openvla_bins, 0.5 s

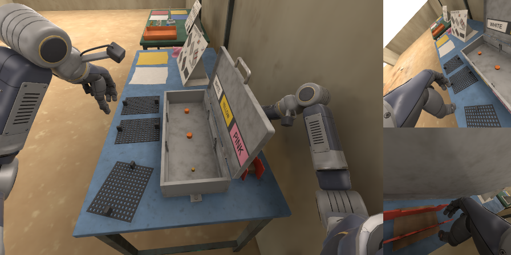R 245 18 671, 0 71 71, -80 -43 42, 40, tips 15 19 124, 24 74 126, 6 74 125, -10 40 66, -22 39 60. L -234 -69 482, 0 71 71, 14 70 -70, 40, tips 15 -19 125, 24 -74 126, 6 -74 125, -10 -40 66, -21 -39 60. Base. Head -8 45. Camera 616, 0 -70 -71

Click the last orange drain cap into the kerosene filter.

119 81 178 128 120 119 107 128 128 128 128 128 128 128 128 128 128 128 128 128 128 128 128 128 128 128 128 128 107 128 128 128 128 128 128 128 128 128 128 128 128 128 128 128 128 128 128 128 128
